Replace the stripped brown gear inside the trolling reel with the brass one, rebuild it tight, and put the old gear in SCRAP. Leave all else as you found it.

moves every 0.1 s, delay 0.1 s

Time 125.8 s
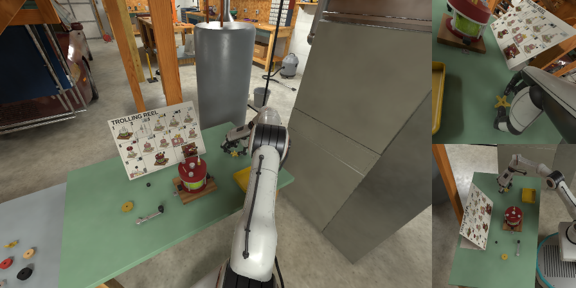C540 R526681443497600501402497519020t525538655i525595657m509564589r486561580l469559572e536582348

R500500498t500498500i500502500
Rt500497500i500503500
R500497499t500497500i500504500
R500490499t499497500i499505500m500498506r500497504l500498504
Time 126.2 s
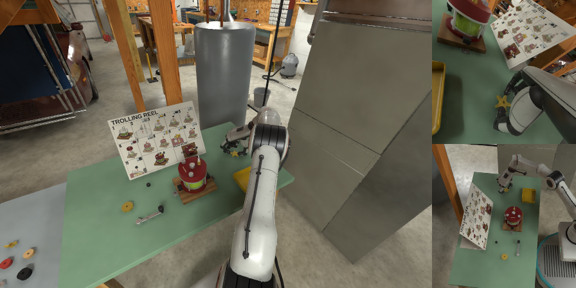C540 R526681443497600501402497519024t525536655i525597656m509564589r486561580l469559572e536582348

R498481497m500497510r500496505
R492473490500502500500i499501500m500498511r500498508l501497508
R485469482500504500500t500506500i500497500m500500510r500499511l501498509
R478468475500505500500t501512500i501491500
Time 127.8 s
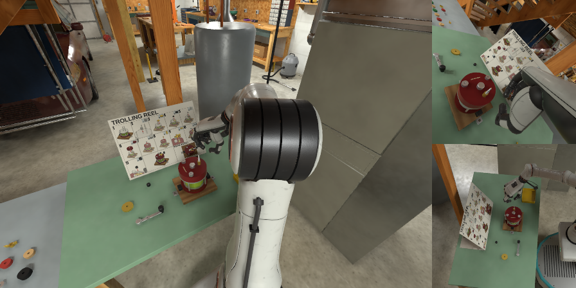C540 R489636401497600503413496550008t524545654i525587656m509561605r486557593l470556584e516536291

R485508482499503500500m500500501r500500501l500500501
R493523492
R498527498500500501500
R500525500
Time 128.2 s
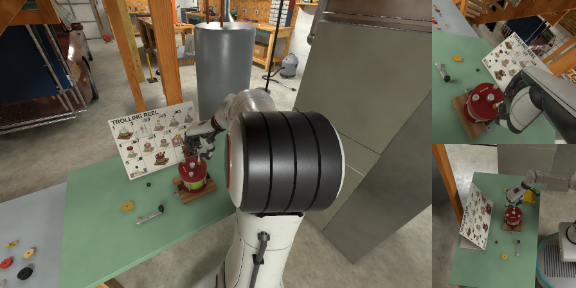C540 R482637394497600502416496555007t525546655i525588657m509562605r486557594l469555585e515535282

R501518500
R501511499
R501507499
hold
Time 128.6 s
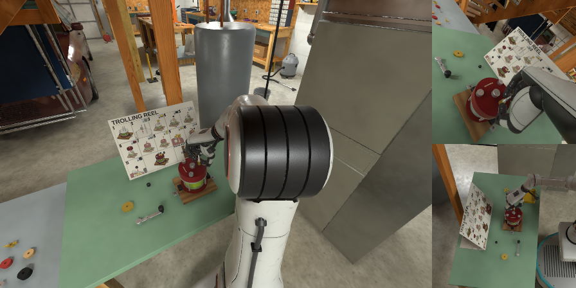C540 R482646393497600502416496554007t525546655i525588657m509562606r486557594l470555585e515535286

R500500500
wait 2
R500500499t500503500i500497500
R500500499500501500500t500505500i500495500
Rt500505500i500495500
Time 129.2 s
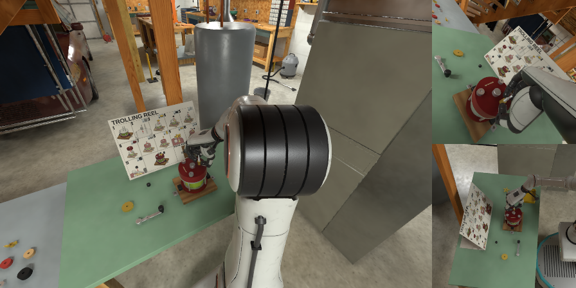C540 R482647393497600502416496555006t525547655i525587657m509562606r486557594l470555585e515535287

Ri501495500
Rt500498500i501495500
Ri500498500
Rt500502498i500498498m500500499r500500499l501500499
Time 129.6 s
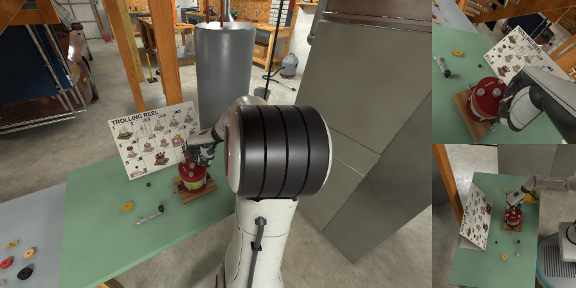C540 R482647393497600502417496555000t524550655i526581657m509561605r486557594l470555585e515535286

Rt501507497i501495497m500500496r500500496l501500496
Rt501509496i501493496m500499495
Rt501507497m500500495r500500496l501501496
Rm500500495r500500496l501501496
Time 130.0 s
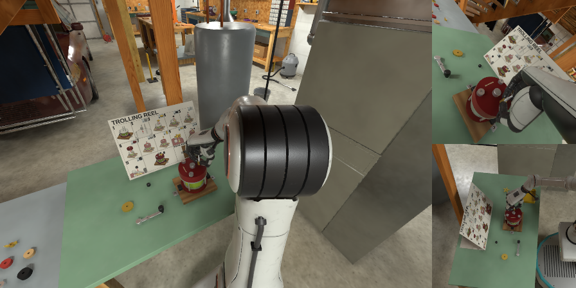C540 R482647393497600502417496555000t525551654i526580656m509561602r486557590l470556581e515535286

Rt501506498i501495498m500500495r500500496
R501498500t501505499i501496498m500500496r500501496l500501497
R501497500t500504499m500500496r500501496l500501497
R500496499m500500496r500501496l500501497
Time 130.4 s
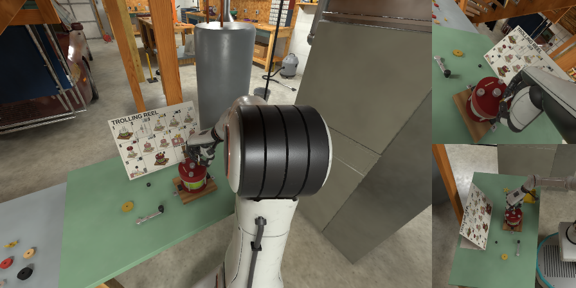C540 R482647393497600502417496555000t525551654i526580656m509561596r486557586l470557577e515535286

R500492499i500497499m500501496r499501496l500501497
R500488499
R500486500t501503499m500502498r499502498l500501498
R500486500l500501499
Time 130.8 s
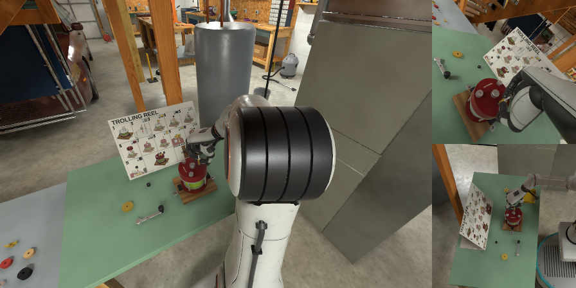C540 R482644393497600503417496555000t524551654i526580657m509562591r486558581l469558573e515535285

R500486500m500501500r500502500
R500486499
R500484499l501499501
R501482501m500500501
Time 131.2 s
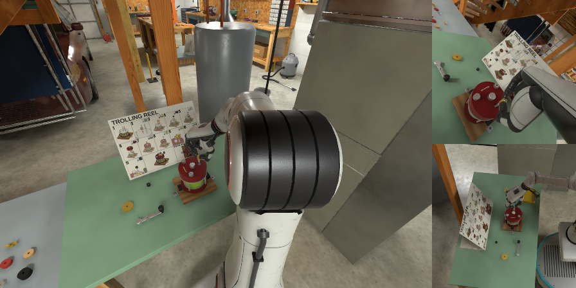C540 R482638393497600503417496555000t525551654i526580657m509564590r486560580l469559572e515535282

R503481506
R506486513
R510505523500499500500
R513524531
